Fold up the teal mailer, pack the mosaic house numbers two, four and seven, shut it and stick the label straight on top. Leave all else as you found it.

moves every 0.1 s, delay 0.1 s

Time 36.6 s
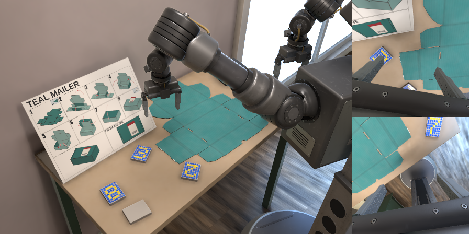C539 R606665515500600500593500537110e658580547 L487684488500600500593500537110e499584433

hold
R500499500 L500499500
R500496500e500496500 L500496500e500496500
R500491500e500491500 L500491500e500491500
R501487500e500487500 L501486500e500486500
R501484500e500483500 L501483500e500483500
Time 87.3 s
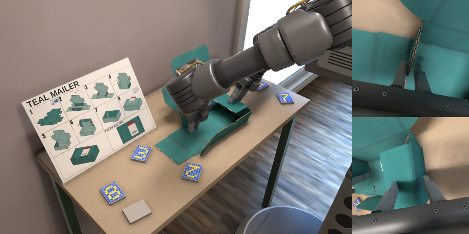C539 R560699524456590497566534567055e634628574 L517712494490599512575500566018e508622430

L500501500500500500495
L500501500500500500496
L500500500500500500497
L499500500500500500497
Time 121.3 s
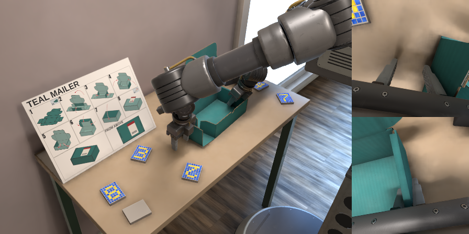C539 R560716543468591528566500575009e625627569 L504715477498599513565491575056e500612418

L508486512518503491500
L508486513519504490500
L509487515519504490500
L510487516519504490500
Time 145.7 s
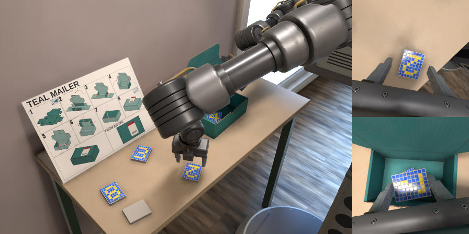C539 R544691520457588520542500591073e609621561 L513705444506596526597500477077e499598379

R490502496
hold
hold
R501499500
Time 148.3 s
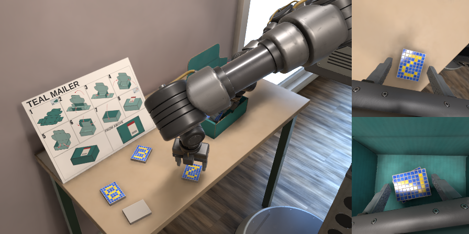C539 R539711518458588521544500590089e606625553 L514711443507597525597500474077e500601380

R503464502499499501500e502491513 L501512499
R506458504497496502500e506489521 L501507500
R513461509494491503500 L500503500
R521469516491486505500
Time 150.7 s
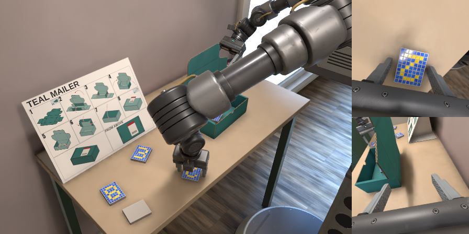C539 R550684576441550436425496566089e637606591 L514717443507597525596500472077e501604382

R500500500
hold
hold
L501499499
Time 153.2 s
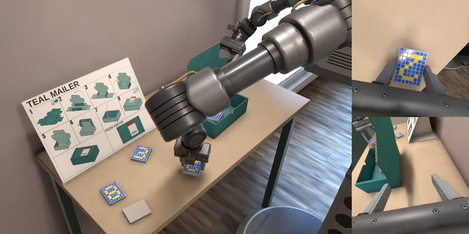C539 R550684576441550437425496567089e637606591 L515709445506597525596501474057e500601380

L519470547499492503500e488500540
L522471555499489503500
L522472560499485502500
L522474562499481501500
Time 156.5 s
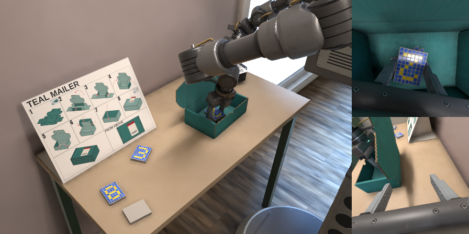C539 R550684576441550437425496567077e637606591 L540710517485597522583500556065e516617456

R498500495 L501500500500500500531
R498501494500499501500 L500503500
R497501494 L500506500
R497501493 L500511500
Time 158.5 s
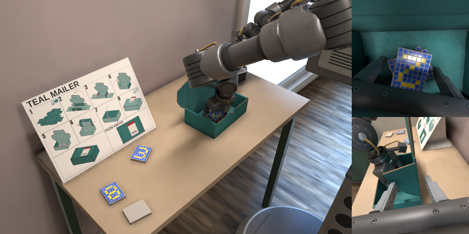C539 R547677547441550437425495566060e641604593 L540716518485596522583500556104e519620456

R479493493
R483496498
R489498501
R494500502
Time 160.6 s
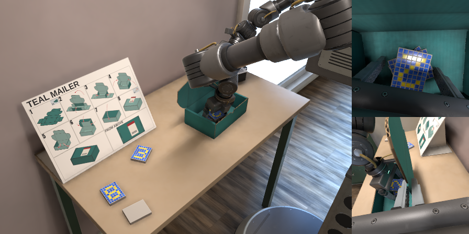C539 R542675545441549436424495565007e636604592 L540716518485596522583500556104e519620456

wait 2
L500508500
L500504500
L500493500e497494502
L500480501
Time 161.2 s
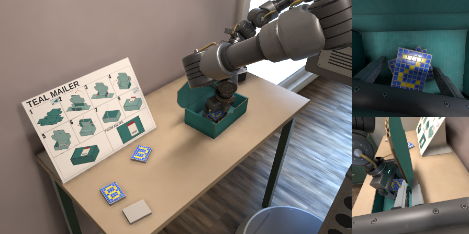C539 R541675545442549436424495565007e636604592 L540716517485597521583500556104e518620456

L500467501
L500463500
L500469500
L500479500
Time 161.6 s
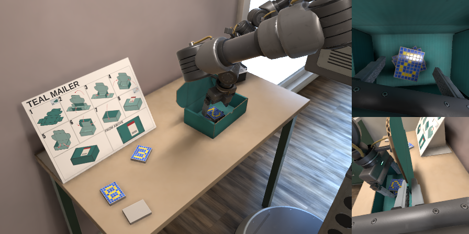C539 R541675545441549436425495565007e636604592 L540702518485596522583500556104e514614456

L500490500
hold
L500500500
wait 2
L499494500500500500460e497494502
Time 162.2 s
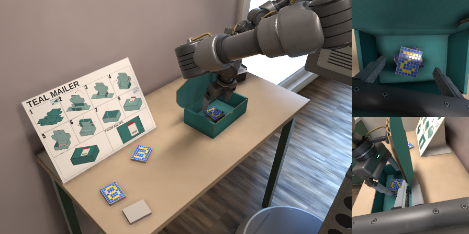C539 R541675545441549436425495565007e636604592 L540699518485597522583500556104e513613456

L496487498500501499460
L489480493500502499460
L481477486500504498460
L470477478501506496460
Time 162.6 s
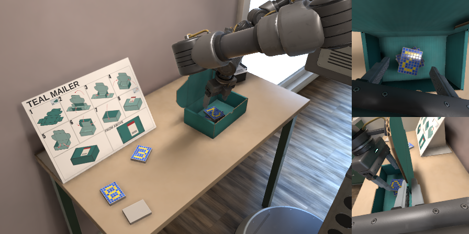C539 R541675545441549436425495565007e636604592 L538695516486597522584499555081e510609455

L462480471502508494460
L457483465503511493460e468480438
L457487462504513493460e473480434
L457490464505516492500e480482434
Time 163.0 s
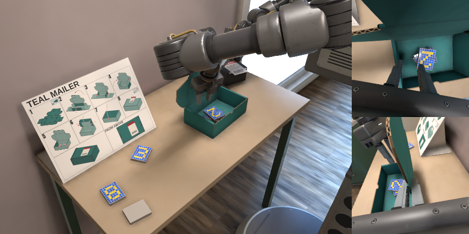C539 R541675545441549436425495565007e636604592 L522685503498597526590491542018e495600430

L456490470506518491500e487483442
L455489483508520491500e492484461
L455487498509520491500e494484486
L461486515508517493500
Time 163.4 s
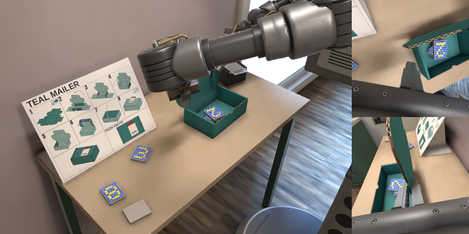C539 R541675545441549436425495565007e637604592 L504681493517593533596477517000e491593413

L468485527506513495500
L482489532504509497500
L494493530502505498500
L507497523
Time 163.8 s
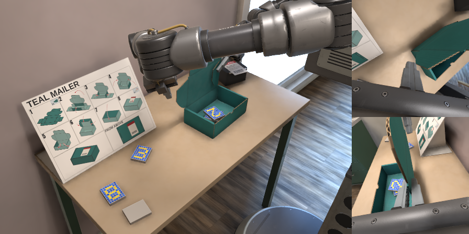C539 R541675545441549436425495565007e636604592 L493676503529588537595469499000e491590425

L515499513
L520501502
L521501493
L522501487
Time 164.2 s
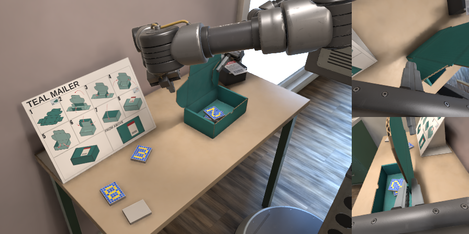C539 R541675545441549436425495565007e636604592 L498675508530588536595469498000e492591427

L524501485
L527502487
L529502492
R500502501501503500500 L529502499500501500500
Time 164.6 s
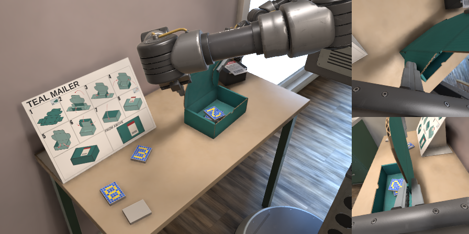C539 R542675545442549435424495565007e636604592 L508676503529588537595469498000e492593420

R501502500502503502500 L528503503501501501500e502505501
R503503498506503506500 L526506504503501503500e502507499
R507505495510503510500 L524510502506500506500e503511491
R511508491515503515500 L520514496509500509500
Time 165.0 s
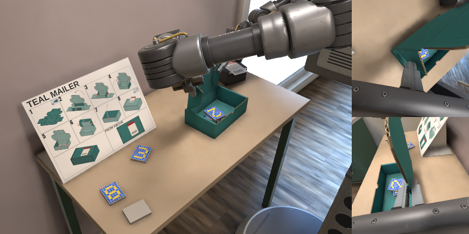C539 R543675543439549438424487564007e640604593 L519677503526588540596473497000e493597417

R514510488518503519500 L517517492512501512500
R515514486520502522500e525520496 L514521490513501514500
R515516486520502522500e522524492 L512522490513500514500
R513517488518501521500 L507516490512500513500
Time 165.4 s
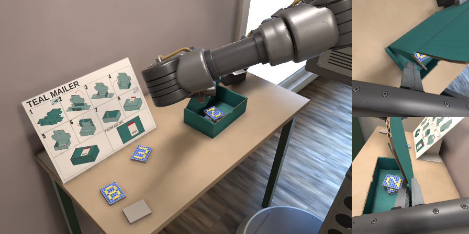C539 R548677539427546449432456559007e647609593 L525683500513585551599488494000e495604409

R511516490515501518500 L502506491510500511500
R508514493512500514500 L496489490508500508500
R506511495509500510500 L493474491505501506500
R504508496506500506500 L496463494500504506500
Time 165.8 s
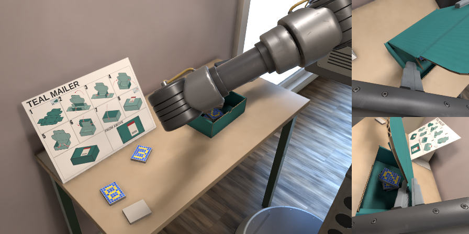C539 R553682535416536459447428546007e654618588 L527686496501578563600505493000e499610398

R503507497504500504500 L505458499496508508500
R502506498503500504500 L518462506493513511500e483472536
R502506498503500504500 L530468513491517513500
R502505499502500503500 L537480520491518514500
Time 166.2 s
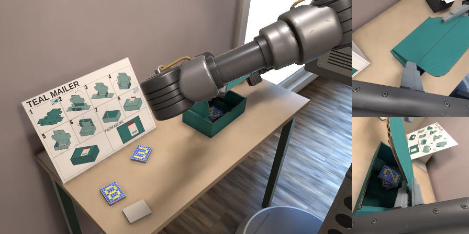C539 R554684533413531462454420539007e656623585 L531668496498580559596518479000e493598408

R501504499501500502500 L539490526493517514500
R501504499501500502500 L543500531495516512500
R501504499 L544506533496516511500e521496584
R501504499501500501500 L543509532496515510500
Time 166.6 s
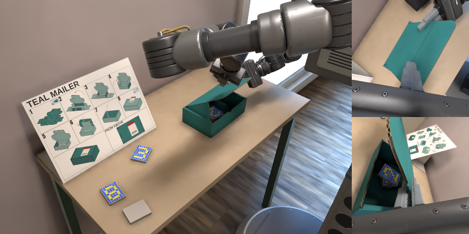C539 R555685533412529463457417536007e656624584 L547665506497585553584531456000e497595441

R501503500500500501500 L542510530497514509500
R501503500500500501500 L537514522498511507500
R500503500500500501500 L531518512498508505500
L521523502499504503500
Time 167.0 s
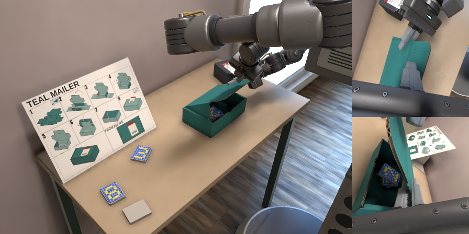C539 R555686533411529464459416535007e656625583 L564670517496586551570538440000e509598462

R500502500 L513527497500502501500
L505531498e503526485
L499533501e500523481
L492531507e498517482
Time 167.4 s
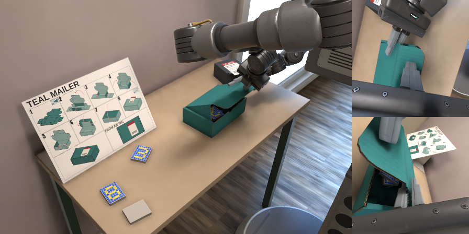C539 R555687533411528464459415534007e656625583 L568681517496586551568540438000e511608459

R498499499499501500500 L487528511
R499500498500501502500 L486523512
R500502497502500505500 L488519510
R502505496504500507500 L493515505
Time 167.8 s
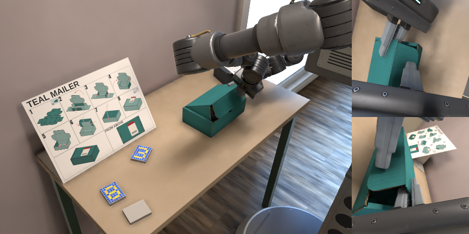C539 R555688533411528465461414532007e656627582 L564690521496586551568540438000e511611455

R503507496506500509500 L498510500
R504507495506500508500 L502502496
R504507496505499506500 L503493493
R503506497503499504500 L500482491
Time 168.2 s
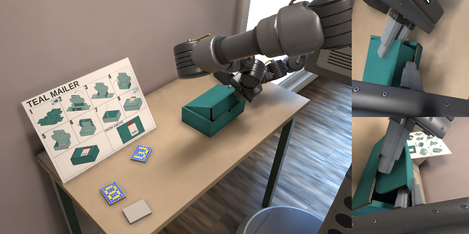C539 R555690532408522467469408526007e657630579 L564694521496587550568539437000e512613454

R502504498 L496476489
L489476491e488482497
L483481494
L478490498
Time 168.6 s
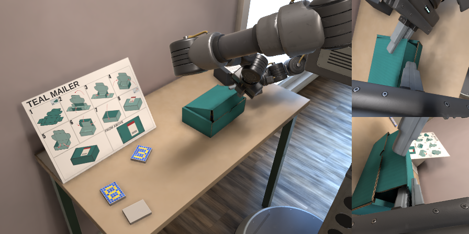C539 R556691532407519467473406522007e657632577 L562684517496586551568540438000e507607452

L477497503
L480503505
L485506504
L492506502
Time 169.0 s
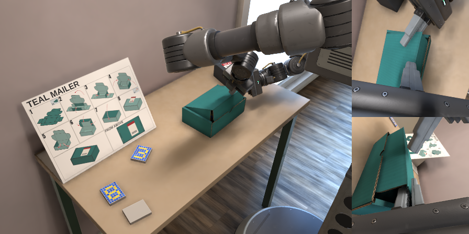C539 R556691532407519467473406522007e657632577 L553684518496586550568539438000e504605448

L497505501
L500503500
hold
hold
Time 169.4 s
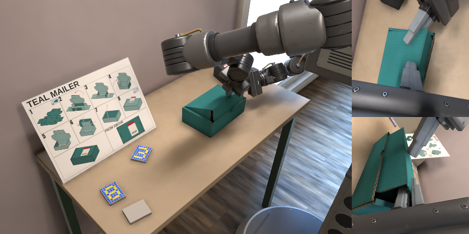C539 R556691531407519468473406522007e657632577 L552685518496586550568539438000e504605447

R501501499499500500515
hold
R501500499
hold
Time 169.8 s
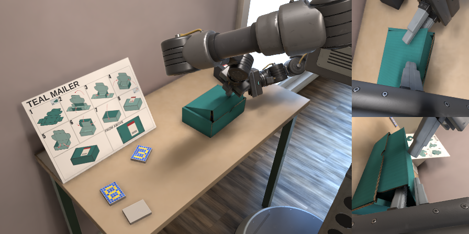C539 R556691531407519467473406522022e657632577 L552685518496586550568539438000e504606447

hold
R500498500
R500497501
R501497503e498496504
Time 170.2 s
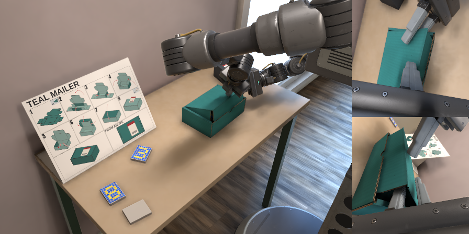C539 R556691531407519467473407523022e657632577 L552685518496586550568539438000e504605447

R503497505
R507498509
R512499513
R516499517
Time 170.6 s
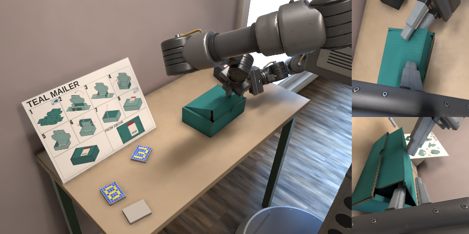C539 R559690535407519467473407523022e659630579 L552685518496586551568539438000e504606447

R519498518 L500502499
R521496517 L501504499
R522495513 L501507498
R521493508 L501509498
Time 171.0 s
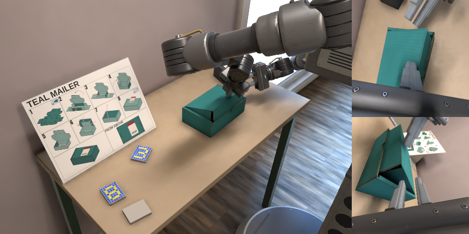C539 R567688541407519467473407523022e667626583 L552686518496586551568539438000e504607446

R519493505 L502512497
R514494503 L502515497
R508496502 L502517497
R503498500 L501516498e504507499
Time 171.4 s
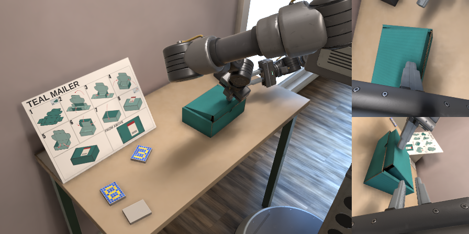C539 R573686543407519467473407523022e672624585 L553692517496586550568539438000e505611444

L501514498
L501511498
L501509499
L501506499
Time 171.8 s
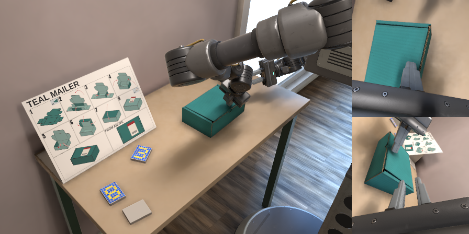C539 R573686543407519467473407523022e672623585 L554697516496586550568539438000e507613444

L501503499
hold
L500501500
hold
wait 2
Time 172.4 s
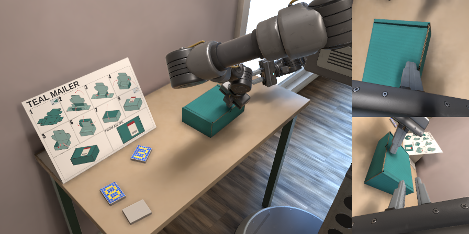C539 R573686543407519467473407523022e672624585 L554698516496586550568539438000e507613444

R500496500500500500532 L500497500
R500492500499500500500 L501493499
R500489502495502498500e501493505 L503487495499500499500
R499489503489504497500 L506481490497500498500
R498491506480508495500 L512475481494500495500
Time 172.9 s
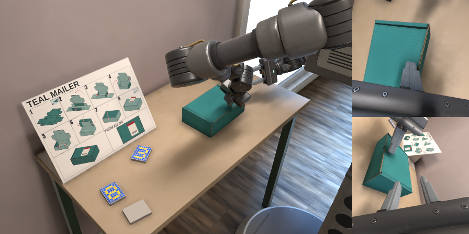C539 R573683543407519468472408526049e673622586 L554695515496587550568539438000e506612444

R497495509471511493500 L517472473492500494500e493480511
R498500511464514492500 L520473469491500493500e494478514
R498504513460515491500 L520477468491499493500e496479515
R500507514458516491500 L516483474492499494500e498484512
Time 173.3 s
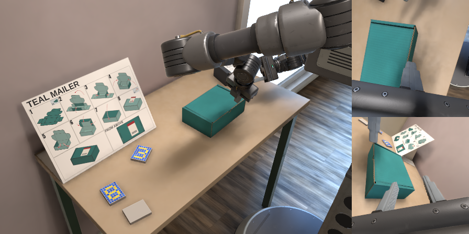C539 R572681547404516476472432568054e677625584 L562683504505591540571525435000e503603448

R500507514457515492500 L510489482494500496500
R502507513456515493500 L506495491
R503506514457515494500
R505506514457515495500e510508490
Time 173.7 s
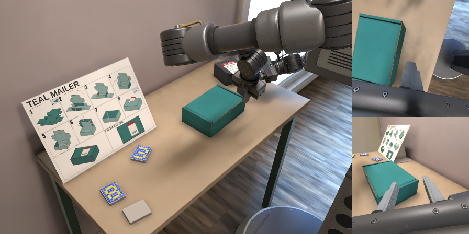C539 R572684552402516486483479596054e680628580 L565679498509593535573518434000e503600450

R506506515456515496500e509507491 L500500500
R508507516456515497500e511506491
R509507517457515498500e513505491
R511506518457515498500e514504492
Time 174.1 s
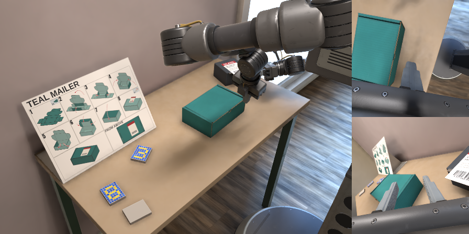C539 R575687558401516497504540592054e684631577 L565680498509594534572518433000e503600450

R513506519456515499500e515502494
R516506521456516500500
R518506524456516500500
R520505526456516500500
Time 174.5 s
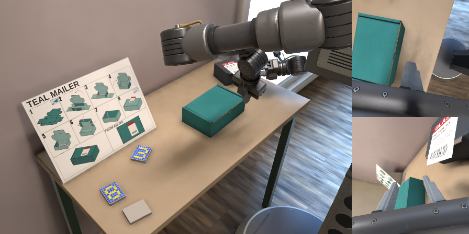C539 R580689566402519508520585549054e690632574 L565680498509594534572518433000e503600450

R522505528457516501500
R522505528461516501500
R520503526466514500500e514489504
R515502519475510500500e509490505
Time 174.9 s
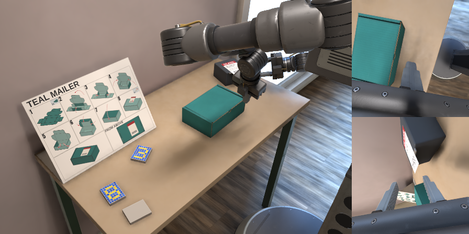C539 R589691577405526516524596488054e698629573 L565680498509594534572518433000e503600450

R510501514484507501500e506493503
R505501507492504500500
hold
hold
